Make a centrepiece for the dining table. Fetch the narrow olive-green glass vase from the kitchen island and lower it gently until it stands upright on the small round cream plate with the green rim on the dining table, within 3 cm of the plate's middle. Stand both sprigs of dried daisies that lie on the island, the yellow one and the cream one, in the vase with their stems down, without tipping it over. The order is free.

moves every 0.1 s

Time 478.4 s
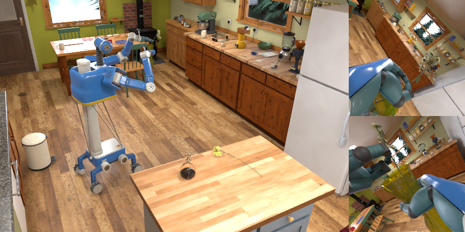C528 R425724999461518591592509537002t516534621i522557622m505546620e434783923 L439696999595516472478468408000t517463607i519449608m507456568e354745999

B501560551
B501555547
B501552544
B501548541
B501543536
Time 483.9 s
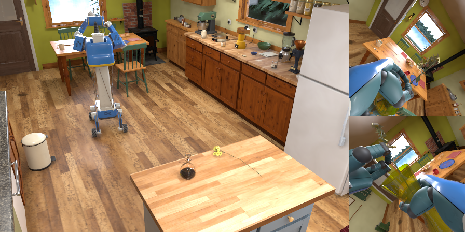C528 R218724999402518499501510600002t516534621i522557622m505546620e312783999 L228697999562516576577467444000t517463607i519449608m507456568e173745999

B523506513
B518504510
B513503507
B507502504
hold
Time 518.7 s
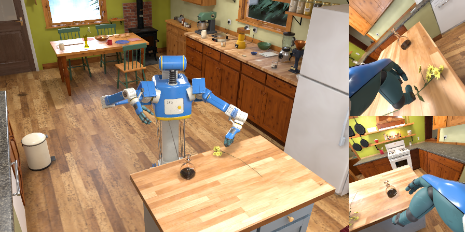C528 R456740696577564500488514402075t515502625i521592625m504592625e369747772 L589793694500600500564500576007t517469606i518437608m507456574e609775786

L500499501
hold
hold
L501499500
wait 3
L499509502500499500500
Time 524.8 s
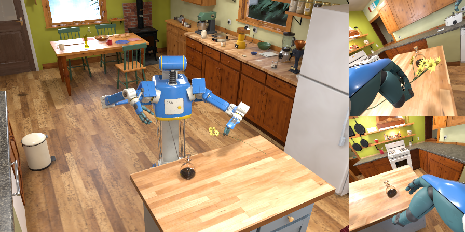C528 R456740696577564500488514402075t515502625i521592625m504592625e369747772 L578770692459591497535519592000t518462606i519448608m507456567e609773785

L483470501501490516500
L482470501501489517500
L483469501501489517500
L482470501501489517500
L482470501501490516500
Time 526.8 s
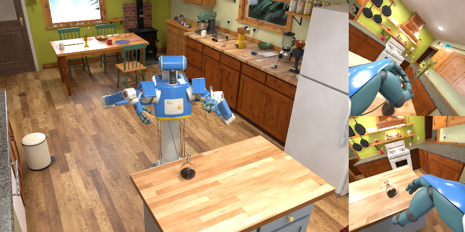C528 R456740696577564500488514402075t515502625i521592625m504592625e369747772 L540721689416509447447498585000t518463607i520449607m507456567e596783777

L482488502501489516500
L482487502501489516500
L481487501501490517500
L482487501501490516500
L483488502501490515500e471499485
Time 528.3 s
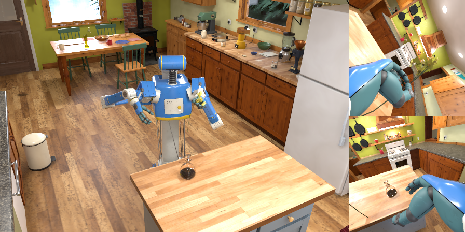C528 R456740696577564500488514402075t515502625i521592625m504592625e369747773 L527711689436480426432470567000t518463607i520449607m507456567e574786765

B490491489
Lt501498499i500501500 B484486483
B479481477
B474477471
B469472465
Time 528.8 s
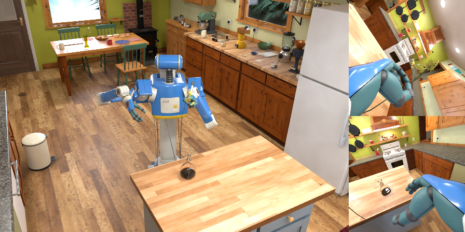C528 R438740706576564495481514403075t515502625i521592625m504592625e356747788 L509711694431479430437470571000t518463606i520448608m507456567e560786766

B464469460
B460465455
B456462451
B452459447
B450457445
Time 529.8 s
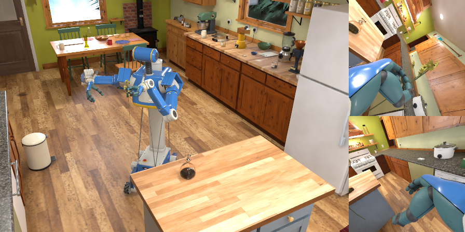C528 R346740783569564467447514417075t515502625i521592625m504592625e301747890 L407711746410480461468470590000t518463606i520448608m507456567e482786794

B441451435
B440450435
B443452437
B444453438
B446455441
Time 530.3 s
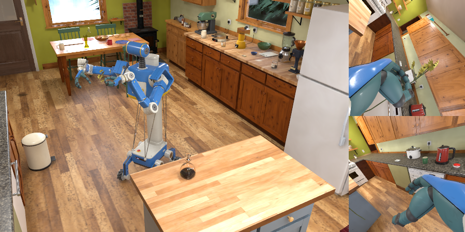C528 R307740845560564451429514431075t515502625i521592625m504592625e288747958 L358711794404480483489470595000t518463606i520448608m507456567e443786824

B449457444
B452459447
B456462451
B459465454
B464469459
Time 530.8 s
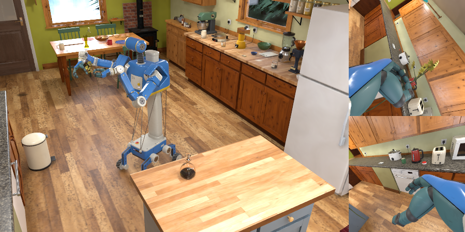C528 R287740899550564441418514445075t515502625i521592625m504592625e289747999 L328711841402480500507470595000t518463606i520448608m507456567e417786854

B469472464
B474477471
B478481476
B484485482
B490490487
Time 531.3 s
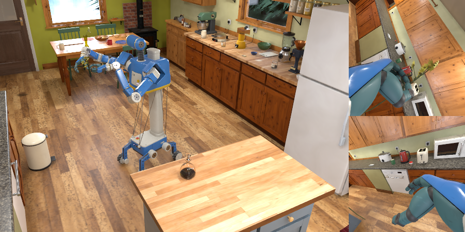C528 R281740931544564437412514454075t515502625i521592625m504592625e294747999 L316711868403480510516470594000t518463606i520448608m507456567e405786872

B495495493
B499496495
B502490491
B503481482
B504471473
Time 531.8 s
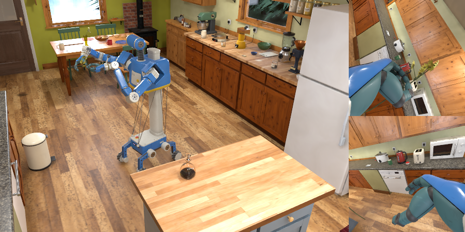C528 R279739936542565436411514456075t515502625i521592625m504592625e294747999 L312711872403479513519470593000t518463606i520448608m507456567e398786877

B505462464
B507453455
B507446447
B507441442
B507435436
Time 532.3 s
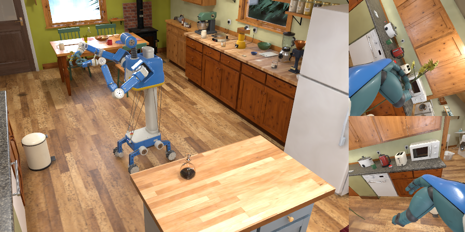C528 R251740979530564429405514472075t515502625i521592625m504592625e288747999 L273711911407480530535470589000t518463606i520448608m507456567e361785899

B508431431
B508428428
B508427427
B508426427
B508427428
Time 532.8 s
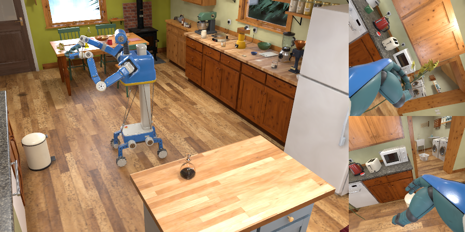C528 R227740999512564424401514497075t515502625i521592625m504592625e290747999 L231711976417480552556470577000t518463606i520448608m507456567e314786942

B508428429
B508433433
B507437437
B507442443
B507449450
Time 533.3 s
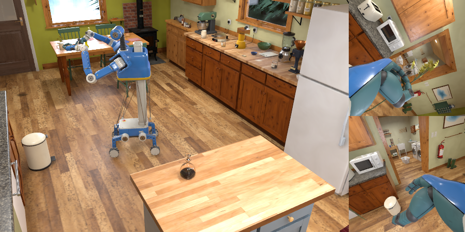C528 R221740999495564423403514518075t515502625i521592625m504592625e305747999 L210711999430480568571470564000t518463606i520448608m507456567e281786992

B506457458
B505465465
B503475474
B502485484
B502493492
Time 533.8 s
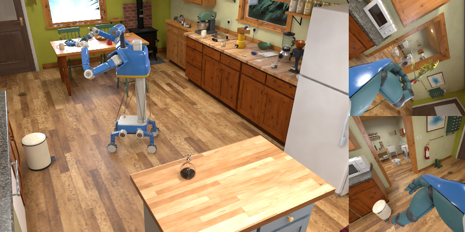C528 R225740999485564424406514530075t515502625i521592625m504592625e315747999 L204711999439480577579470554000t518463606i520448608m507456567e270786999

B504497496
B509495493
B516490488
B524485482
B531481476
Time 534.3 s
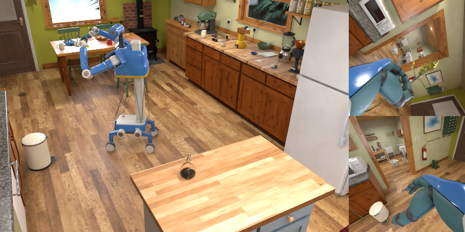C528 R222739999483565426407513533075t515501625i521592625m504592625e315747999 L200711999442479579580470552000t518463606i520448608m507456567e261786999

B537477471
B542474467
B547471462
B552468458
B556466455
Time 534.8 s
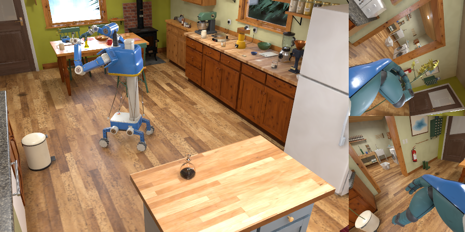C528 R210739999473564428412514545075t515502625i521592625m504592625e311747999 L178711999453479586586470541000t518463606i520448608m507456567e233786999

B558464453
B562461450
B563459449
B565458447
B564459448
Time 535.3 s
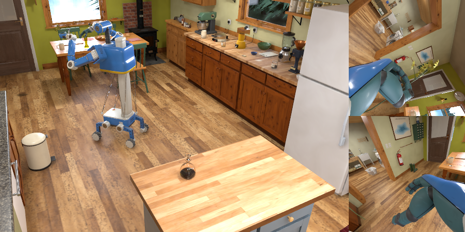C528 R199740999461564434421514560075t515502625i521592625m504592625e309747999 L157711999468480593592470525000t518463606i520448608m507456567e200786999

B564459448
B562460450
B560462451
B557464453
B554466456
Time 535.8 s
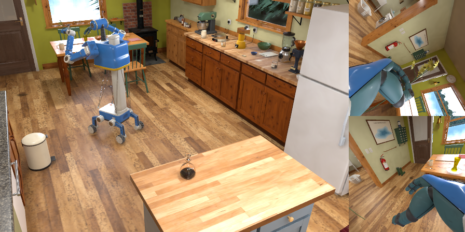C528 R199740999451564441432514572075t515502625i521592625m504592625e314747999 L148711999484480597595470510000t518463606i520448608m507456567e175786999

B551468459
B546472463
B539476468
B534479473
B528483478
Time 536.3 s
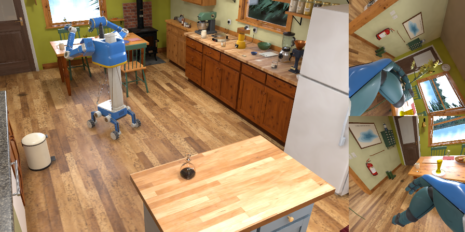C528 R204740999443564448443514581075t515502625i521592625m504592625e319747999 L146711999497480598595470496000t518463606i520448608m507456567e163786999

B521487483
B514492488
B507496494
hold
hold
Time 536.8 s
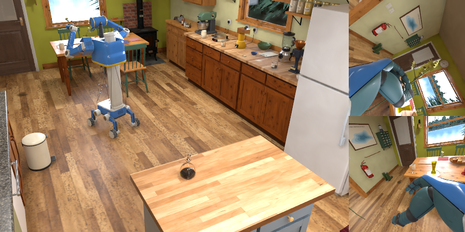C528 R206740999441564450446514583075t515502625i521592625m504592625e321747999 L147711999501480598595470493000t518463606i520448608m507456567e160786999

hold
hold
hold
hold
hold
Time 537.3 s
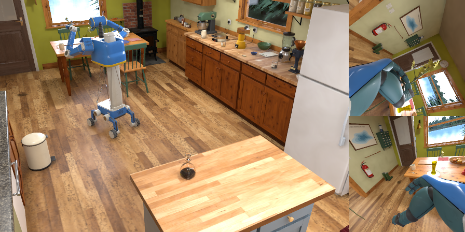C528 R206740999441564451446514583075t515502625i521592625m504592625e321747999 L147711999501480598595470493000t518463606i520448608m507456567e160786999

hold
hold
hold
hold
B504500498
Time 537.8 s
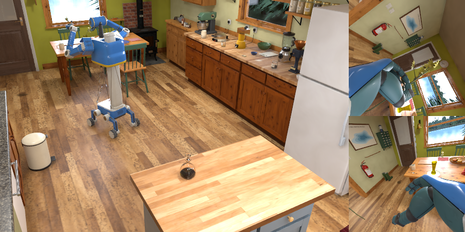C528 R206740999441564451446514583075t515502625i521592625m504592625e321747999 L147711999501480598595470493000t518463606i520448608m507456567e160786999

B510500496
B517499494
B523499492
B529498489
B534498486
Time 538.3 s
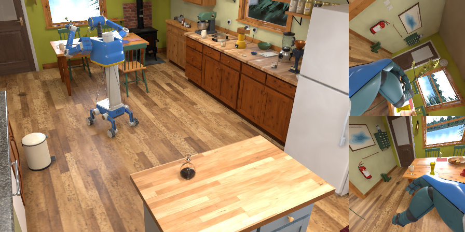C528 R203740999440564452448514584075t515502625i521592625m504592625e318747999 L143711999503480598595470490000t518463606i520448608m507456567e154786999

B540498484
B546498483
B551497481
B556496479
B561496476
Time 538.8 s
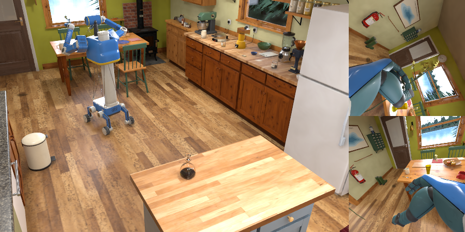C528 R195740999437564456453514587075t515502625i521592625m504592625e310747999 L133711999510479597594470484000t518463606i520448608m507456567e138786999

B564496475
B568496474
B571495473
B573495472
B575495471
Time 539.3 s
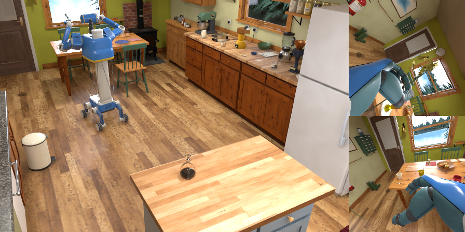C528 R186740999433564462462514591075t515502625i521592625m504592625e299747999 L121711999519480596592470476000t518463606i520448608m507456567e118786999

B578495470
B578494470
B578494470
B579494469
B577495470
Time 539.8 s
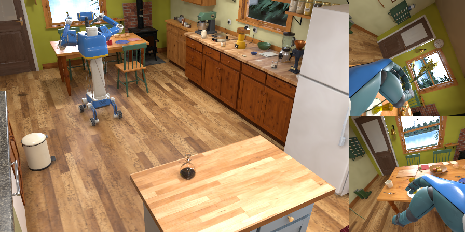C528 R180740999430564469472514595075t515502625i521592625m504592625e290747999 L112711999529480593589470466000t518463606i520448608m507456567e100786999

B576495471
B576495471
B574495471
B570495473
B566496474
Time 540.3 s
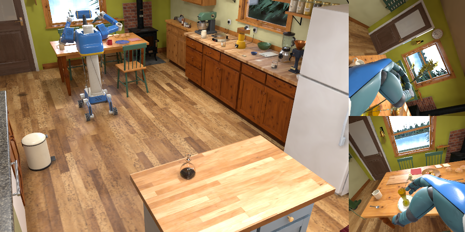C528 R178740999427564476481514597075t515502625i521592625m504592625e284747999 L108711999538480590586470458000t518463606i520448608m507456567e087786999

B563496476
B561496477
B555496479
B550497480
B545498482
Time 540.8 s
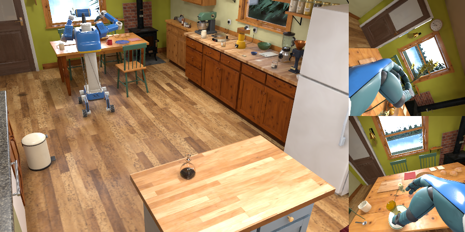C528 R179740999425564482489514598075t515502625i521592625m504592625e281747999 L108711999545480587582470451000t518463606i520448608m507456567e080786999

B540498484
B534498487
B528498490
B522499492
B515499494
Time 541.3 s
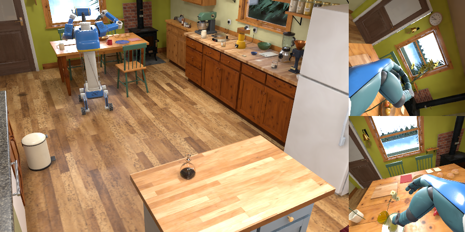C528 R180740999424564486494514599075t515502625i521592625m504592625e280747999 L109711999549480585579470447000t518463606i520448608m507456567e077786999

B509500496
hold
hold
hold
hold
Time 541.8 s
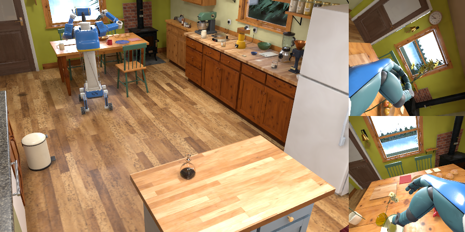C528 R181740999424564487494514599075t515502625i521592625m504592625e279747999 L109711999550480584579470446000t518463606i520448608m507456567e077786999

hold
hold
hold
hold
L507505502
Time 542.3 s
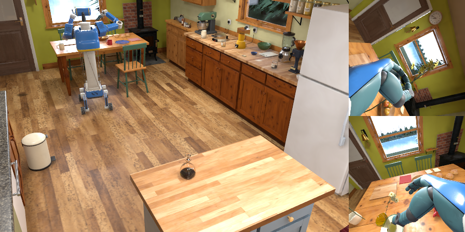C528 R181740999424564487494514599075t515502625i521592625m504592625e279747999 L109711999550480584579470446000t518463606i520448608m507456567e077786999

L514512508
L519517511501499500500
L519516511
L519516510
L517516509501500501500e509508499
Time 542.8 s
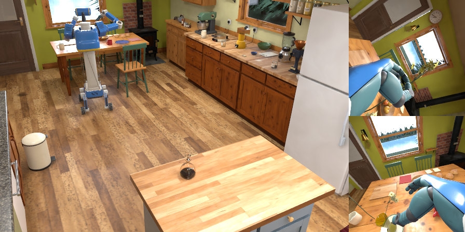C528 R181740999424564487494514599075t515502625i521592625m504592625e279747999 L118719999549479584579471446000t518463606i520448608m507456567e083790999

L513518506e506511496
L510521502501500501500e504514493
L505522499501500501500e503517490
L502521496e501517488
L501522495501500500500e500517487
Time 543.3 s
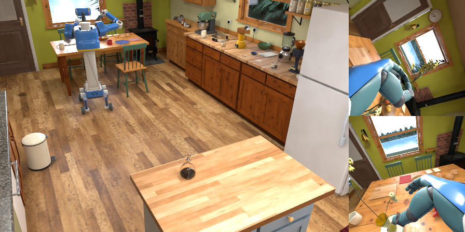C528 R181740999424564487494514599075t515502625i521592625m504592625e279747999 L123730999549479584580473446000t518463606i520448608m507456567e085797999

L501523495501500501500
L501524496
L500524496499501502500
L500526497498501502500e496512486
L500526497497501503500e494510486
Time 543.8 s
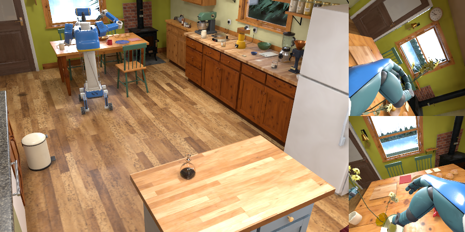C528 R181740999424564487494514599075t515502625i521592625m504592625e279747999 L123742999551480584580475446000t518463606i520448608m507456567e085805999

L500526497496501503500e494509487
L499525497495502504500e493507489
L499526498494502505500e491505490
L499525498493502505500e491502491
L499525498493503505500e490501492
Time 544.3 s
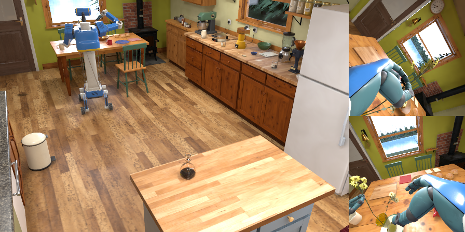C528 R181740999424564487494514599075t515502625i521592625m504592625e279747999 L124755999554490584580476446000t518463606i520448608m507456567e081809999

L499524496493503505500e490500492
L498520494494503505500
L497515492495502505500
L496514490496502505500
L496513489496502505500
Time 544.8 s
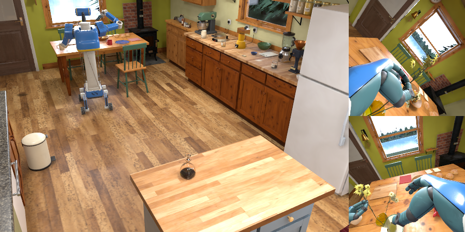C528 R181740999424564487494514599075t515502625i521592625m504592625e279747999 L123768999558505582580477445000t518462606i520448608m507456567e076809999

L496512488496503505500
L497511488496503505500
L497511489496503505500
L497510490497502504500
L497507493498501502500
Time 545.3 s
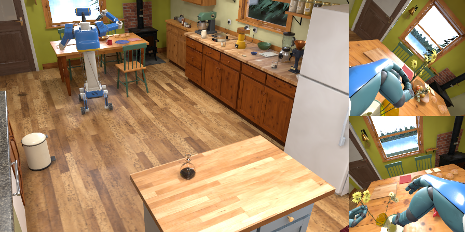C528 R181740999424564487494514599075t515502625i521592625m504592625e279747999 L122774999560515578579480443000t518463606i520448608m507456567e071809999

L498502496e495497498
Le496496501
hold
hold
hold
Lt500501500i500501500
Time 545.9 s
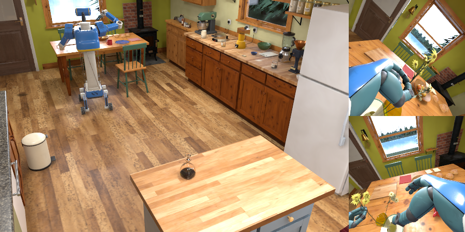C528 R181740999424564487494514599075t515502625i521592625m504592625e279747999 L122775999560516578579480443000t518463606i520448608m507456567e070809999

Lt500502500i500498500
Lt500505500i500495500
Lt500510500i499487500m500500502
Lt499513500i498481500m500501504
Lm500501505
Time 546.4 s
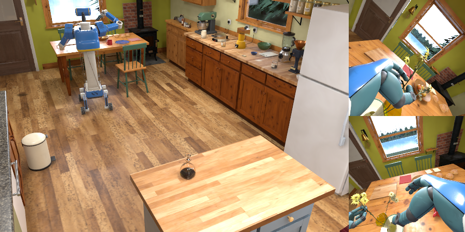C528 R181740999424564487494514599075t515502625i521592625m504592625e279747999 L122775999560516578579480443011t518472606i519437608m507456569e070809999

Lt499507500i498491499m499500504
Lt499503500
Li499500500m500500502
Lm500500501
hold
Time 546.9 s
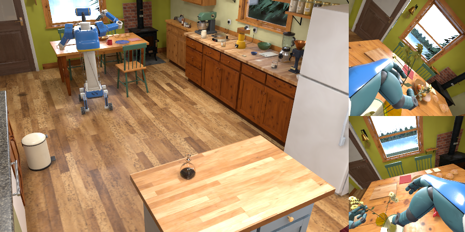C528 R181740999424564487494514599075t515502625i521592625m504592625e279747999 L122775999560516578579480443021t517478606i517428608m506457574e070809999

hold
hold
L496498493
L489496484
L482495477
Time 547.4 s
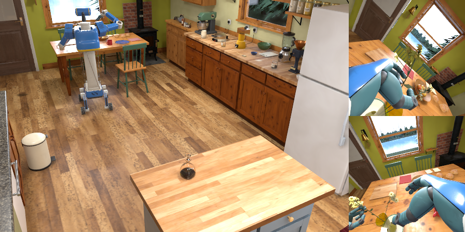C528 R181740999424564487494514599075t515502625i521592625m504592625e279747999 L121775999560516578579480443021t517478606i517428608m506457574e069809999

L479494475
L479494475
L479493476500500501500e481494476
L476493477e479491474
L471491478501500502500e478489471
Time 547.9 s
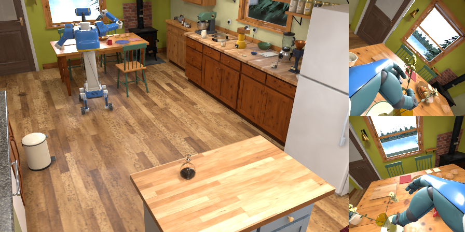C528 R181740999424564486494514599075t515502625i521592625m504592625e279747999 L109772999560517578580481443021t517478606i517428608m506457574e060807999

L464491479502499503500e477488467
L456488480502499505500
L452487481502499505500
L450486481503499505500
L451487481503498505500e483477459
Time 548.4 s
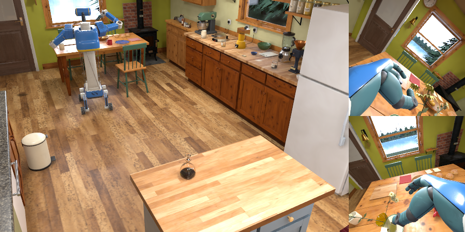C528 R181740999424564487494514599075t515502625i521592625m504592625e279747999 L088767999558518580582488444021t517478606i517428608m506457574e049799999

L450486481502498506500e484474459
L453486482502498506500e487473461
L454487482503498505500e491475463
L460489484502498504500
L468491487502499503500
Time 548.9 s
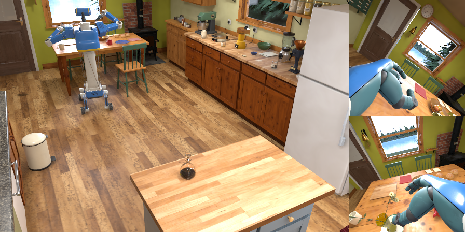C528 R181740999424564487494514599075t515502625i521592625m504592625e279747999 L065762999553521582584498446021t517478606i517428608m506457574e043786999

L479494492501499502500
L491497496
L498498499
hold
hold
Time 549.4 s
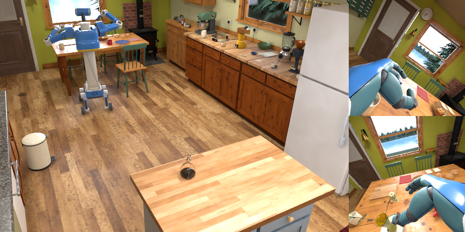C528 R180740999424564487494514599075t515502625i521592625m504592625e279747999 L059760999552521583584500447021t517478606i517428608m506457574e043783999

hold
hold
hold
hold
hold
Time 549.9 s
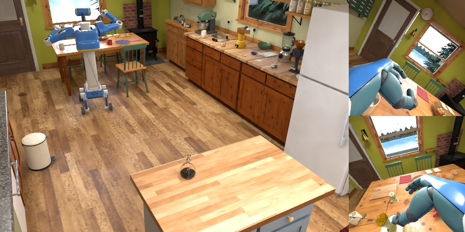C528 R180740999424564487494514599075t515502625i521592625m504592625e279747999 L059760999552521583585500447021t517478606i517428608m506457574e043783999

hold
hold
hold
hold
hold
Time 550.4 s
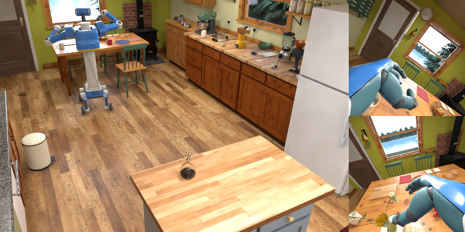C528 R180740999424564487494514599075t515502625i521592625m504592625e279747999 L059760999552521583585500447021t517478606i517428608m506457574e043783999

done
